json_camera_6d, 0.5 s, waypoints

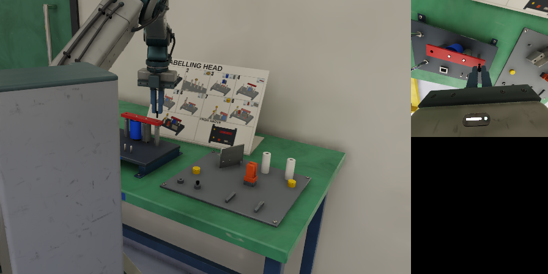R -149 -86 1160, -5 93 36, 99 10 -11, 8. Base. Camera 497, 5 -93 -36
{"arm": {"position": [-0.149, -0.086, 1.160], "rotation": [0.142, -0.347, 0.927, 0.988, 0.100, -0.114], "gripper": 0.008}, "base": [0.000, 0.000, 0.000]}

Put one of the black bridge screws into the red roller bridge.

{"arm": {"position": [-0.150, -0.072, 1.166], "rotation": [0.142, -0.347, 0.927, 0.988, 0.100, -0.114], "gripper": 0.000}, "base": [0.000, 0.000, 0.000]}
